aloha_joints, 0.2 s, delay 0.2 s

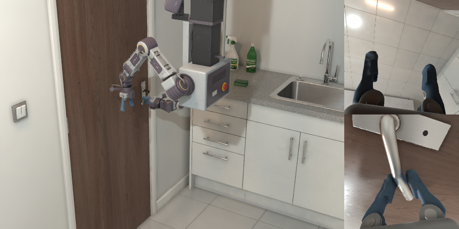R joints 65 24 33 63 -67 54 -27, 543 -219 986, 100 0 1, 1 -50 -86, 14. L joints 141 -2 13 105 8 -36 7, 403 156 1103, 0 0 -100, 0 -100 0, 72. Torso joints 628. Base. Camera -1163 2250 2184, 48 -78 -40, -85 -52 0
[2.457, -0.040, 0.228, 1.830, 0.141, -0.630, 0.119, 1.00, 1.141, 0.413, 0.575, 1.105, -1.167, 0.948, -0.468, 0.20, 0.628, 0.000, 0.000, 0.000]

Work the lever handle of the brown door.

[2.459, -0.039, 0.230, 1.834, 0.141, -0.628, 0.121, 1.00, 1.123, 0.391, 0.501, 1.143, -1.291, 1.048, -0.631, 0.11, 0.628, 0.000, 0.000, 0.000]
